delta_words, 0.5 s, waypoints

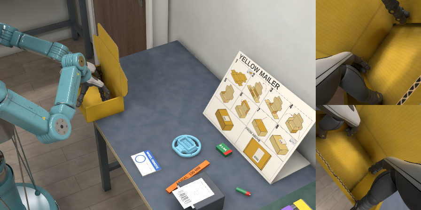R -268 1156 1323, -16 96 -23, 79 26 56, 96, tips 16 -14 122, 21 105 124, 6 106 125. L -307 1196 1500, -4 99 14, -94 1 -33, 69, tips 16 -5 125, 21 -89 126, 4 -89 125. Base. Camera 1214, 0 66 75, 100 0 0

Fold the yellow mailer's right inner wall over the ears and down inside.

R right 4 down 15 near 15 tipnear 12 cw 2 tipleft 8t499505501i500500500m498498500 L left 4 down 18 away 2 tipleft 1 close 15t502490500i501506500m500500500 B500500500
